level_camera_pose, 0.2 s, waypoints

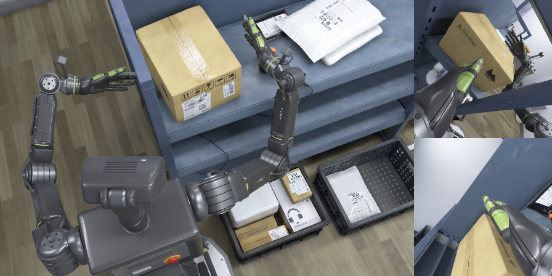R 33 1043 887, -98 0 20, 20 0 98, 28, tips 55 104 74, 26 140 101, 5 154 102, -17 145 98, -40 121 87. L -319 1113 741, 83 19 -53, -46 -31 -83, 28, tips 56 -104 74, 26 -140 101, 5 -154 102, -17 -142 101, -39 -121 88. Camera 2211, -4 89 46, 100 5 0
R508761472402500520520500598028t500500500i500500500m500500500r500500500l500500500 L420778435583519447454469417028t500500500i500500500m500500500r500500500l500500500

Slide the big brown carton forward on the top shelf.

R508762472402499519519500598029i501502497l499502497 L421778436582520446453468418028i501498497m500501500r500497496l500498497
